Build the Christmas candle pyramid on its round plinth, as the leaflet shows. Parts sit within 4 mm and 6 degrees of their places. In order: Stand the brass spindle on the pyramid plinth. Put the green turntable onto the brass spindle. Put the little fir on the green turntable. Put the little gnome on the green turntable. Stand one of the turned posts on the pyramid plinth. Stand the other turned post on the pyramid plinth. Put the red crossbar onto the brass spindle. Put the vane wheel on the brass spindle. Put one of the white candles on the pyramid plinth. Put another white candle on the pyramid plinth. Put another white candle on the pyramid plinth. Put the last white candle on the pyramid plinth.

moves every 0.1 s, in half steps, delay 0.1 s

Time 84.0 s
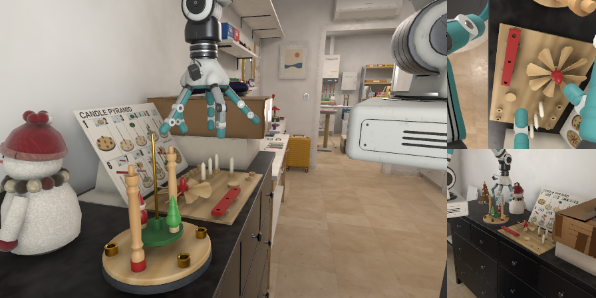C512 R495524409503600498446503584102t500436647i609465633m533545647r466546647l388464630e568396388

R542550549501464502500t500508500m493490500r507490500
R536558545501464502500t500508500m493490500r507490500
R529564543501464502500t500509500m493490500r507490500
R522570541501464502500t500510500m493490500r507490500
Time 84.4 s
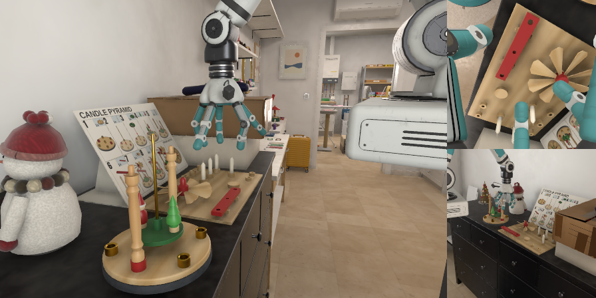C512 R503535419502600499425502567077t500446647i609465633m525534647r474535647l388464630e563398394

R514578538501464502500t500511500m493490500r507490500
R507584533501466502500t500512500m497496500r504495500
R502586527500470503500t500512500m497496500r504495500
R497584521501474504500t500511500m498498500r503496500
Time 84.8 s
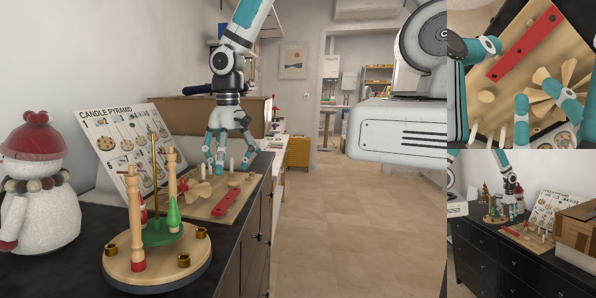C512 R505552427501600500411501545053t500460647i609465633m518525647r481526647l388464630e552406403

R499568511503480503500t500508500m499499500r501499500
R501548504501488502500t500503498i503499497m497496498r503495498l500500499
R501524502t500501500i504499496m499499500r501499500l499500499
R503508500500498500500t500503500r500499500
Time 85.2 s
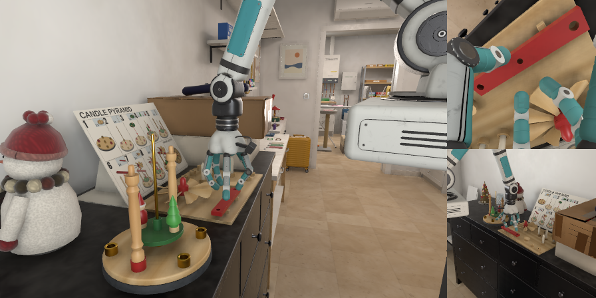C512 R504565429500600500406500533042t500469646i609465633m516522646r484523646l389464631e545413407

Rt500504499i503499497m499499499r502498499
Rt500508497i500500499m496495497r504494497l501500500
R503506500t500501500i504498496m500501500r500501500l497499497
R501522502i504498496
